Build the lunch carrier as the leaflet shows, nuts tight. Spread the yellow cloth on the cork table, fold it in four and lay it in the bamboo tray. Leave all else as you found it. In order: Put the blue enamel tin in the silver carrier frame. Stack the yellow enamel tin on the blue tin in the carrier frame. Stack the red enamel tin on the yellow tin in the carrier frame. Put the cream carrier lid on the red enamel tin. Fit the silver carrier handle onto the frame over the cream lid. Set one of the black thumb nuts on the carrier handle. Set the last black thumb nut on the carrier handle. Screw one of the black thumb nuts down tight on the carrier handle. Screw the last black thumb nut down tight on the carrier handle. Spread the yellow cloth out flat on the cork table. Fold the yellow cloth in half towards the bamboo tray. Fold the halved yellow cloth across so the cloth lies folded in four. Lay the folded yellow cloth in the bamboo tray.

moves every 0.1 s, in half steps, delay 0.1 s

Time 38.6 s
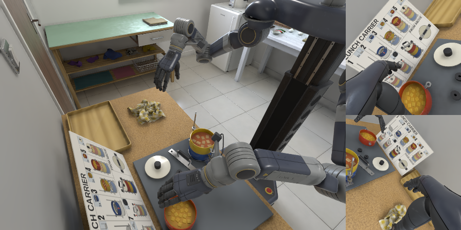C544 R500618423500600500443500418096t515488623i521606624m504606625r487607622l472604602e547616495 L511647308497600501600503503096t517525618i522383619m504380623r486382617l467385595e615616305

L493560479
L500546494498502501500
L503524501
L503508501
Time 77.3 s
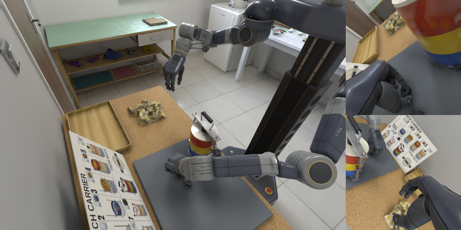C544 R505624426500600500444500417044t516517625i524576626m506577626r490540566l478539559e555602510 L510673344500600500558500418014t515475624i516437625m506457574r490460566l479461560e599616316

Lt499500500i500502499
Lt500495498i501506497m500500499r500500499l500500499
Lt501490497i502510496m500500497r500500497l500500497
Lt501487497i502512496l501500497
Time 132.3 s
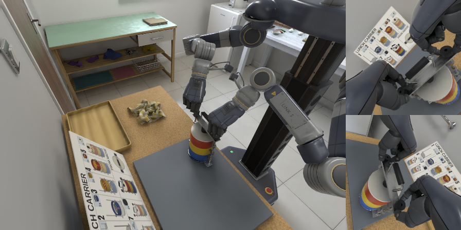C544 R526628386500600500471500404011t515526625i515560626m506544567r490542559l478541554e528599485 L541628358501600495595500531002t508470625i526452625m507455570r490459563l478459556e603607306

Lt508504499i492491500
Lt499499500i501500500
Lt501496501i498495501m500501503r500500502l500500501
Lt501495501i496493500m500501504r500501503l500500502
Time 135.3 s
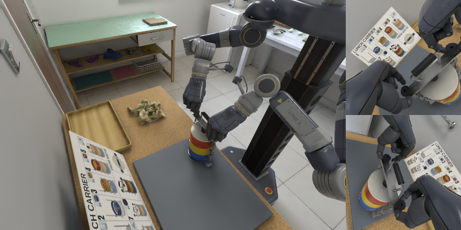C544 R526628386500600500471500404010t516527624i516560625m506545563r490543556l478541551e528599485 L541628354500600500596500527018t515476624i515432626m507456575r490460566l479461559e609609303

Li501507499
Li501507500
Li501506500
hold
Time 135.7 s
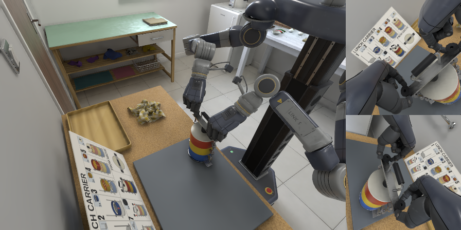C544 R526628386500600500471500404010t516527624i516560625m506545563r490543556l478541551e528599485 L541628354500600500596500527014t515476624i516440626m507456575r490460566l479461559e609609303

Lt500497500i500503499
Lt500492499i501507497m500500497r500500498l500500498
Li501507497r500500497
Lt500491498i501509497m500500497l500500497
Lm500500497r500500497
Lm500500497r500500497l501500498
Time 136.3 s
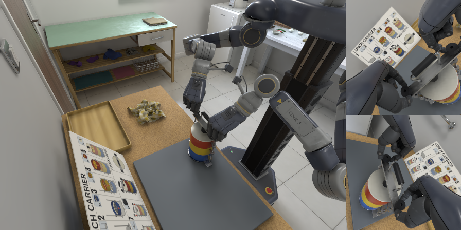C544 R526628386500600500471500404010t516527624i516560625m506545563r490543556l478541551e528599485 L541628354500600500596500527011t515475624i516441625m507456572r490460563l479461557e609609303

Li501508498m500500497l501499498
Lt501493499m500500497r500500497l500499498
hold
Lm500500497r500499498l500500498
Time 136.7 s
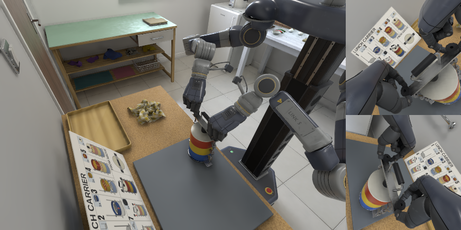C544 R526628386500600500471500404010t516527624i516560625m506545563r490543556l478541551e528599485 L541628354500600500596500527011t515475624i516441626m507456568r490460560l479460554e609609303

hold
Rt500512497
Lm500500498r499499499l500499499
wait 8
Lt500497499i500503499m500500501r500500501l500500501
Lt500504500i500496500m500500502r500500502l500500502
Lt500505500i500495500m500500503r500501503l500501502
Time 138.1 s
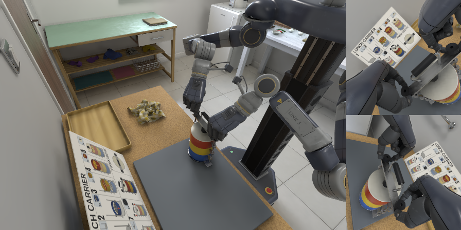C544 R526628386500600500471500404010t516527624i516560625m506545563r490543556l478541551e528599485 L541628354500600500596500527012t515475624i516441626m507456565r490458558l478459553e609609303

Lm500500503l501501502
Lm500500503r500500502
L503498501r500500502l501500502
Lt500499500i500501500
Lt500495499i500505499m500500501r500500502
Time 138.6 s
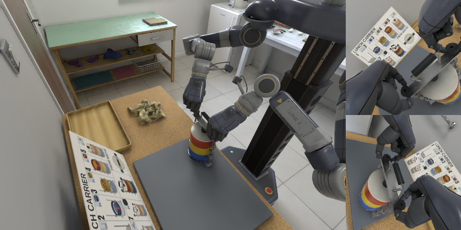C544 R526628386500600500471500404010t516527624i516560625m506545563r490543556l478541551e528599485 L541628354500600500596500527019t515480624i516436626m507456569r490459562l479460556e609609303

Lt501490499i501510498m500500501
Lt501488499i501512498
Lt499491499i502510498m500500501l500500501
Lt498491499
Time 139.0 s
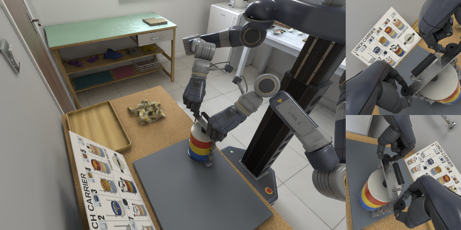C544 R526628386500600500471500404010t516527624i516560625m506545563r490543556l478541551e528599485 L541628354500600500596500527011t515475624i516441626m507456570r490459563l479460557e609609303

Lt497491498i503510497
Lt496490498i504510497m500500501r500500501
Lt495489498i504511497
Lt496488499i504511497
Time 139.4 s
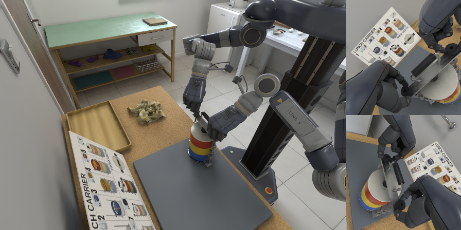C544 R526628386500600500471500404010t516527624i516560625m506545563r490543556l478541551e528599485 L541628354500600500596500527010t511474624i520442626m507456571r490459564l478460557e609609303

Lt497488499i503512497
Lt498487499
L502500499500502500500i500511497
Lt497498500i503502500
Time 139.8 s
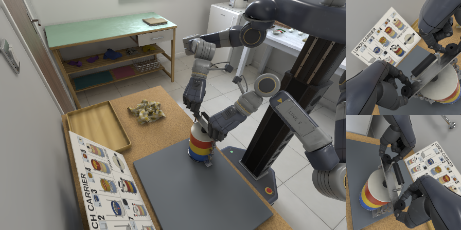C544 R526628386500600500471500404010t516527624i516560625m506545563r490543556l478541551e528599485 L541628354500600500596500527005t504470625i527446626m507456571r490459564l478460557e609609303

Lt496501500i504499500
L503500501t496502500i503497500
Lt500504500i499495500
Lt507507500i494493500
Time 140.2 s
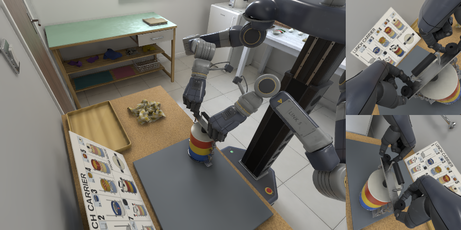C544 R526628386500600501471500404010t516527624i516560625m506545563r490543556l478541551e528599485 L541628354500600500596500527006t499471625i531445626m507456571r490459564l478460557e609609303

Lt512508500i488493500
Lt513506500i487495500
Lt509500499i492500499
Lt505494499i497507499
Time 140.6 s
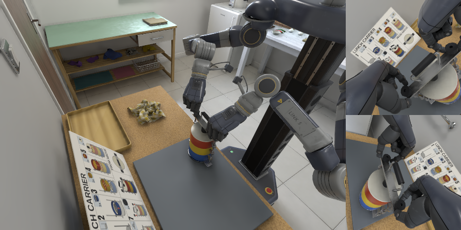C544 R526628386500600501471500404010t516527624i516560625m506545563r490543556l478541551e528599485 L541628354500600500596500527017t512479625i518437626m507456571r490459564l478460557e609609303

Lt502489498i500511498
Lt499490499i501511498
hold
Lt498491498i503510497
Lt497490498
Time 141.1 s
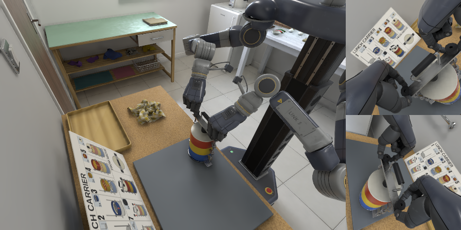C544 R526628386500600500471500404010t516527624i516560625m506545563r490543556l478541551e528599485 L541628354500600500596500527011t514475625i516441626m507456571r490459564l478460557e609609303

Lt496490498i504511497
Lt496489499i504511497
Lt496488499i504512497
Lt497487499i502512497
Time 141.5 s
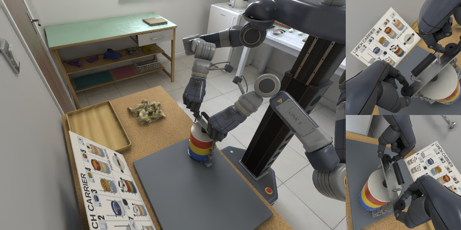C544 R526628386500600500471500404010t516527624i516560625m506545563r490543556l478541551e528599485 L541628354500600500596500527010t510474625i521442626m507456571r490459564l478460557e609609303

Li501512497
Lt496497499i503504499
Lt496500499i504501499
Lt495501500i503498500
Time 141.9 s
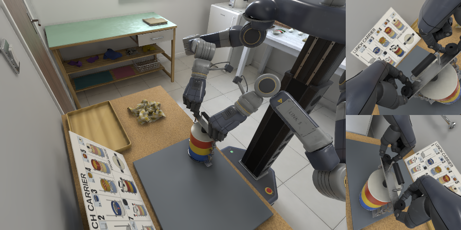C544 R526628386500600500471500404010t516527624i516560625m506545563r490543556l478541551e528599485 L541628354500600500596500527004t503470625i528446626m507456571r490459564l478460557e609609303

Lt498503500i501496500
Lt504506500i496494500
Lt511508500i490493500
Lt514507500i487494500
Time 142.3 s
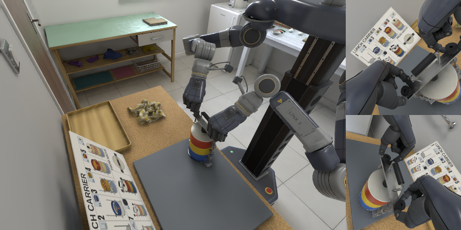C544 R526628386500600501471500404010t516527624i516560625m506545563r490543556l478541551e528599485 L541628354500600500596500527008t500473625i529443626m507456571r490459564l478460557e609609303

Lt511503500i490498500
Lt506496499i495504499
Lt503490499i499510498
Lt502488498i501511497
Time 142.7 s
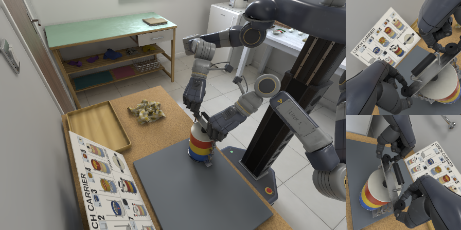C544 R526628386500600500471500404010t516527624i516560625m506545563r490543556l478541551e528599485 L541628354500600500596500527016t514478624i516439626m507456571r490459564l478460557e609609303

Lt499491499i501510498
Lt498491498i502510497
Lt497491498i503510497
Lt496490498i504510497
Lt496489498i505511497
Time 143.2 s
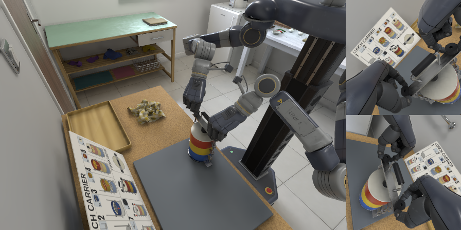C544 R526628386500600500471500404010t516527624i516560625m506545563r490543556l478541551e528599485 L541628354500600500596500527011t514474624i516441626m507456571r490459564l478460557e609609303

Lt496488499
Lt497488499i503512497
Lt499488499i501512497
Lt500488499
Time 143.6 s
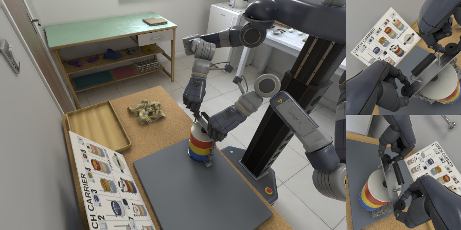C544 R526628386500600500471500404010t516527624i516560625m506545563r490543556l478541551e528599485 L541628354500600500596500527008t507473625i524443626m507456571r490459564l478460557e609609303

Lt496499500i502502500
Lt495501500i503498500
Lt496503500
Rt501512497 Lt501505500i499495500
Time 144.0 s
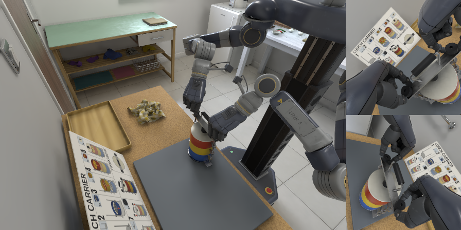C544 R526628386500600500471500404010t516527624i516560625m506545563r490543556l478541551e528599485 L541628354500600500596500527004t501470625i529446626m507456571r490459564l478460557e609609303

Lt509507500i493493500
Lt514507500i488493500
Lt513504499i488496499
Lt508499499i493501499
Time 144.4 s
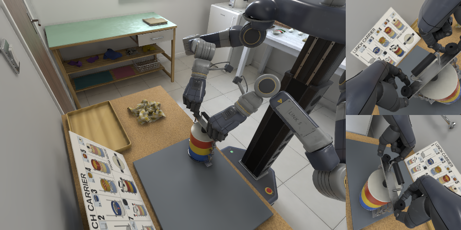C544 R526628386500600501471500404010t516527624i516560625m506545563r490543556l478541551e528599485 L541628354500600500596500527014t507476625i523439626m507456571r490459564l478460557e609609303

Lt504493499i498508499
Lt501490499i500511498
Lt499490499i501511498
Lt498491498
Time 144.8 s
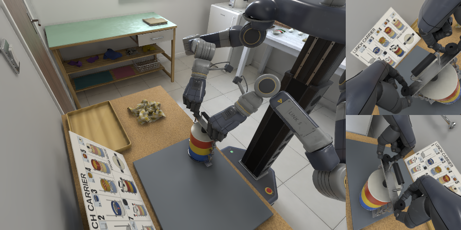C544 R526628386500600501471500404010t516527624i516560625m506545563r490543556l478541551e528599485 L541628354500600500596500527012t515475624i516440626m507456571r490459564l478460557e609609303

Lt498491498i503510497
Lt497490498i504510497
Lt496490499i505511497
Lt496489499i504511497
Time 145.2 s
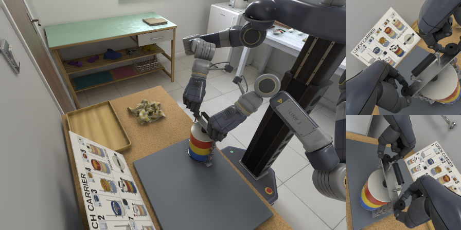C544 R526628386500600500471500404010t516527624i516560625m506545563r490543556l478541551e528599485 L541628354500600500596500527011t513474624i518441626m507456571r490459564l478460557e609609303

Lt497488499i503512497
Lt498487499i501512497
Li500512497
Lt496497499i502503499
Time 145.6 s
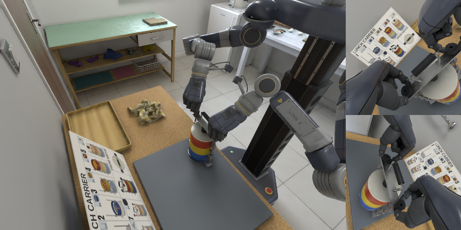C544 R526628386500600500471500404010t516527624i516560625m506545563r490543556l478541551e528599485 L541628354500600500596500527005t505471625i527445626m507456571r490459564l478460557e609609303

Lt495500499i503500499
Lt495502500i503498500
Lt499504500i501496500
Lt506507500i495493500
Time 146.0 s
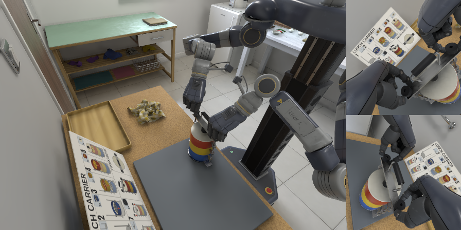C544 R526628386500600500471500404010t516527624i516560625m506545563r490543556l478541551e528599485 L541628354500600500596500527006t499471625i530445626m507456571r490459564l478460557e609609303

Lt512507500i489492500
Lt514506500i487494500
Lt510501500i491499500
Lt506495499i496506499
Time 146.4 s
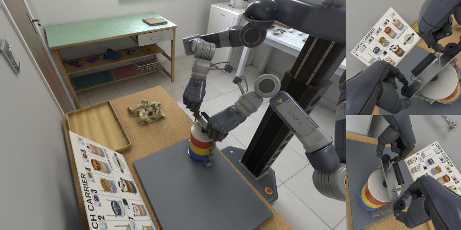C544 R526628386500600501471500404010t516527624i516560625m506545563r490543556l478541551e528599485 L541628354500600500596500527017t512478625i519437626m507456571r490459564l478460557e609609303

Lt502490498i499511498
Lt501489498i500511497
Lt498491498i501510497
Li503510497
Lt497490498i504510497
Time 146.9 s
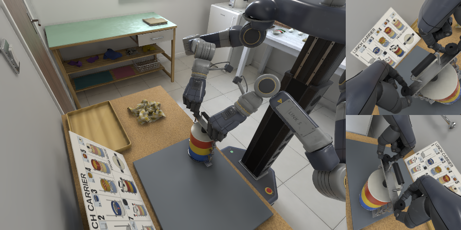C544 R526628386500600500471500404010t516527624i516560625m506545563r490543556l478541551e528599485 L541628354500600500596500527011t514475624i516441626m507456571r490459564l478460557e609609303

Lt497490498i505510497
Lt496489499i504511497
Lt496488499i503512497
Lt497488499i502512497
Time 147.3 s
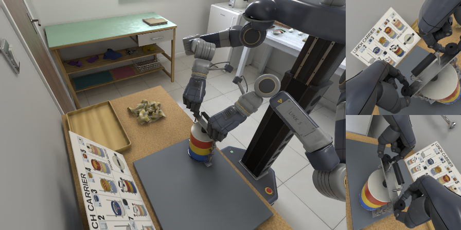C544 R526628386500600501471500404010t516527624i516560625m506545563r490543556l478541551e528599485 L541628354500600500596500527010t510474624i522442626m507456571r490459564l478460557e609609303

Lt499487499i501512497
Rt499512497
Lt496499500i503501500
Lt494501500i503498500
